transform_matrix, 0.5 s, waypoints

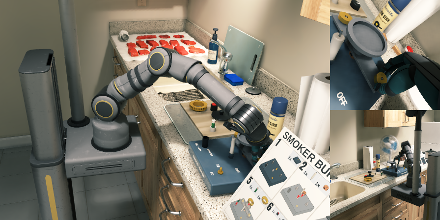R 499 -298 999, 0 0 -100, 94 35 0, 21, tips 13 22 104, 20 55 106, 5 56 105. Base. Camera 7 -1032 1611, 21 86 -47, 97 -22 4
matrix: -0.345 0.939 0.001 0.499 0.939 0.345 0.001 -0.298 0.001 0.001 -1.000 0.999; gripper: 0.021; thumb: 0.013 0.022 0.104; index: 0.020 0.055 0.106; middle: 0.005 0.056 0.105
base: 0.000 0.000 0.000

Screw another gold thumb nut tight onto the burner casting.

matrix: -0.077 0.997 0.002 0.499 0.997 0.077 0.002 -0.298 0.002 0.002 -1.000 0.999; gripper: 0.003; thumb: 0.016 0.053 0.092; index: 0.017 0.037 0.100; middle: 0.004 0.042 0.099
